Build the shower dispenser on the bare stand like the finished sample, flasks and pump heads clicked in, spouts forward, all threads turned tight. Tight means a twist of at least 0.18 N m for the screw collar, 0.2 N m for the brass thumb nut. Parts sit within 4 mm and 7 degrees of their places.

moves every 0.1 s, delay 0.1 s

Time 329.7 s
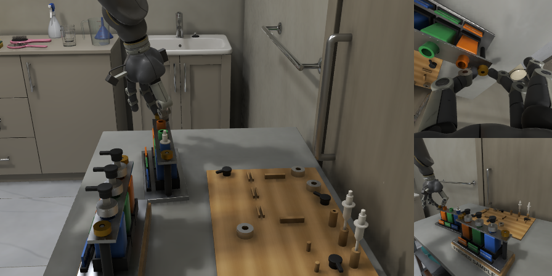C525 R470599507521596516446498584022t500476676i530594676m500521678r470594676e411462443

Rt500499500m500501500
Rt500498500m500502500
Rt500497500m500503500
hold
Ri500502499r500502499
Ri500511494r500511495
Rt500499500i500517491m500501500r500520489
R500499499i500517490
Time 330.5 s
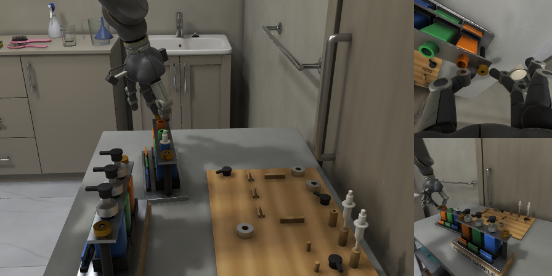C525 R470599508521596516446498584028t500473676i530600674m500525678r470600673e411462443

R500498499499500502500i500516489r500515490e498500502
R501495500494500508500i500514489r500512492e505506508
R502492503489500515500i500511492r500510493e513514514
R503492503487499518500r500506495e518520519
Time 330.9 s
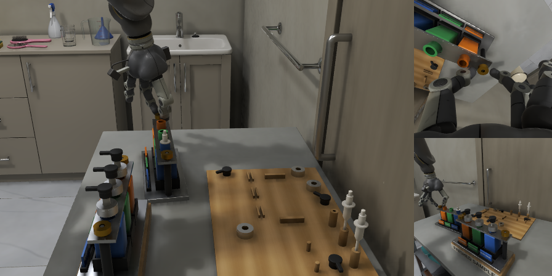C525 R470597507514599510446499584030t500473676i530620661m500525678r470620661e411463444

R502495503490486513500i500503498r500503497e516517513
R500497501495471505500i500501499r500502498
R499499499499475501500r500505496
R500500499500490501500
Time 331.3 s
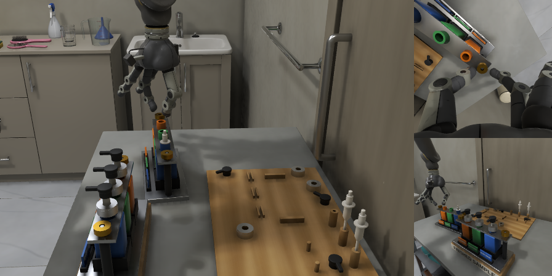C525 R470595508498600499425499566030t500473676i530624658m500525678r470621660e417469449

Ri500503497r500503498
hold
Rt500503500i500503497m500497500
R500504499t500505500m500495500
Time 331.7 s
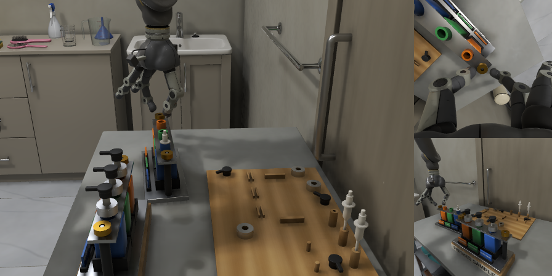C525 R470596508497600499423499563030t500473676i530622659m500525678r470625657e418470448

R500509500500501499500m500495500
R500508500500518499500t500502499m500497499
R500503500500540499500t500501500m500499500
R499501500500551498500t500504499i500503498m500493498r500500499
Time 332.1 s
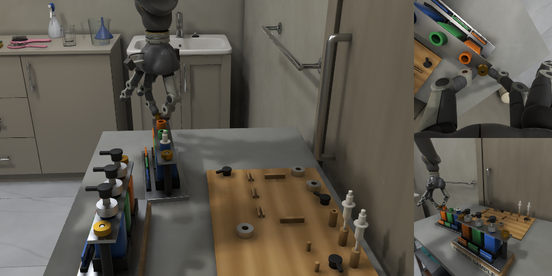C525 R470598508498600499437499578022t500476676i530621660m500521678r470624658e418470449

R499500500500553498500t500509497i500499501m500486495r500497503
R500500500501553498500t500514495i500495504m500479492r500493506
R500500500501553498500i500492506r500492506
R500500500500553498500i500492506r500491507
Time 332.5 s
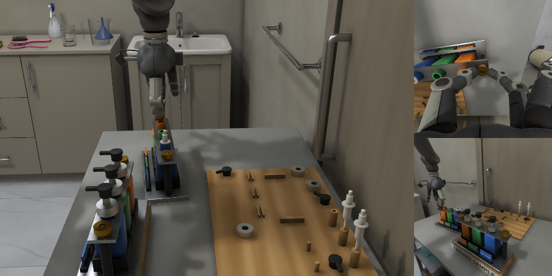C525 R471598508501600500513500599019t500477675i530619662m500519678r470619662e413469454

R500500500500553498500i500492506r500493505e485499517
R500500500500553498500i500492505r500493505
R500500500500553498500i500492505
R500501500501553498500t500511496i500492505m500485494r500496503
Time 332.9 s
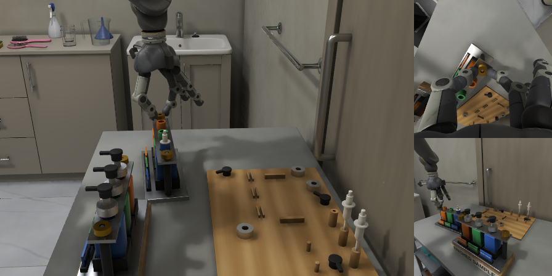C525 R471598508503600498581499558018t500477675i530609669m500519677r470609669e407468461

R500501500501554498500t500507498i500494504m500491497r500500499
R500501500500555498500t500504499i500498501m500495499r500504497
R500501500500556498500i500503497m500495498r500507495e484507521
R500501500500556497500i500507495r500510493
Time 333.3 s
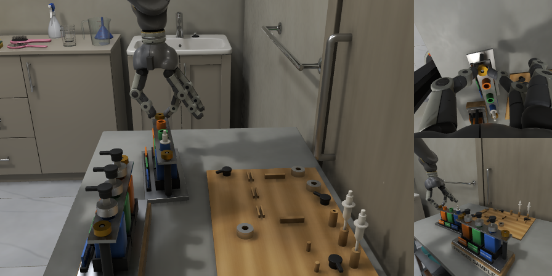C525 R470598508503600496597496478019t500477676i530603673m500520678r470606671e402470468

R500501500500555498500i500508495r500510493
R501501500500555498500
R501501500500556498500i500504498m500493498
R500501500500556498500r500502498
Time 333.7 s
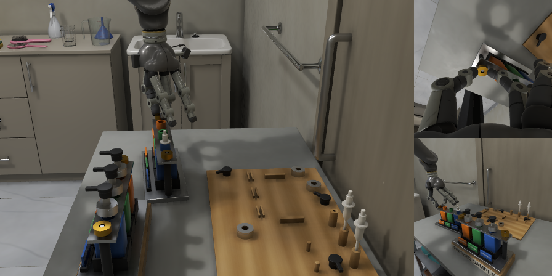C525 R470598508502600494547493412020t500477676i530611667m500520678r470616664e396473476

R500501499500556498500
R500501499500555498500
R500501500500555498500i500500499r500498502
R500502500500556498500i500501499m500494498r500496503
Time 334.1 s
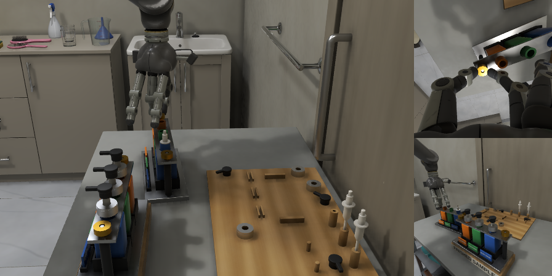C525 R470598508499600494464494407019t500477676i530613667m500520678r470618663e391478484

R500502499500556498500i500501499r500497502e487519520
R500501499500546499500r500501499
R500501500500524499500r500499500
R500501499500507500500
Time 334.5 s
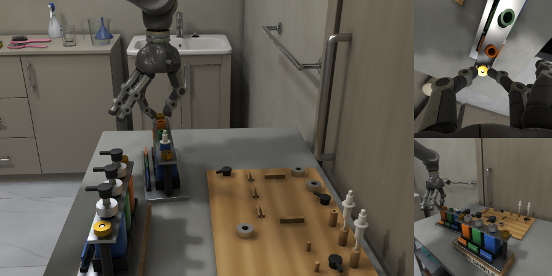C525 R470598508497600495410495456019t500477676i530613666m500520678r470615665e386485491

hold
hold
R500497500500492500500t500503499m500496499
R500494499500482500500t500501500m500499500
